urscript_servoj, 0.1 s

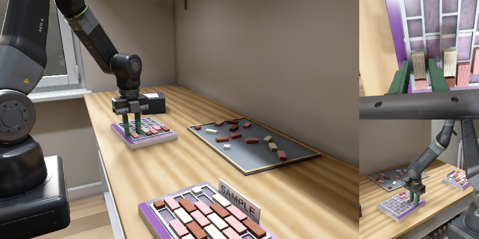R joints -32 33 111 0 36 -62, 402 139 39, 0 0 -100, 100 8 0, 28. Torso joints 394. Base. Camera 191 -702 370, 40 86 -32, 90 -43 -2
servoj([-0.5614, 0.5724, 1.9369, 0.0039, 0.6334, -1.0890])
rq_move(189)
set_torso([0.394])
set_base([0.000, 0.000, 0.0000])

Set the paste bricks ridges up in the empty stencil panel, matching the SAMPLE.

servoj([-0.5617, 0.5610, 1.9352, 0.0031, 0.6467, -1.0883])
set_base([0.000, 0.000, 0.0001])
